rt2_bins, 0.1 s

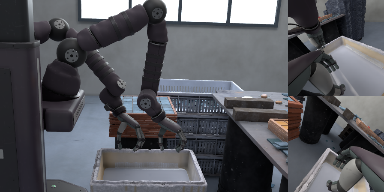R 119 -602 514, 0 -1 -100, 1 -100 1, 50, tips 15 10 140, 21 74 140, 4 75 140, -12 75 136, -27 78 121. L 115 -417 514, -30 7 -95, 23 97 0, 50, tips 15 -10 140, 21 -74 140, 4 -75 140, -12 -75 136, -27 -78 121. Camera -1163 -422 1100, 96 -4 -26, -4 -100 3

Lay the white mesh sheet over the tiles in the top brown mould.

0 128 128 121 128 128 128 144 128 128 128 128 128 128 128 128 128 128 128 128 128 128 128 127 128 121 127 124 128 143 128 128 128 128 128 128 128 128 128 128 128 128 128 128 128
